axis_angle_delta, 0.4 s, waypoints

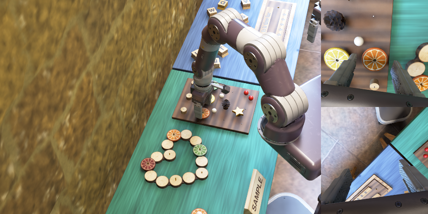R 312 -271 278, 0 0 -100, 0 100 0, 94. L 431 191 61, -1 0 -100, -44 90 0, 69. Base. Camera -465 890 1376, 57 -33 -75, -56 -83 -7

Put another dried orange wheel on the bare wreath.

right position: 0.0 0.0 0.0
left position: 0.1 0.0 -1.8
base: 0.0 0.0 0.0
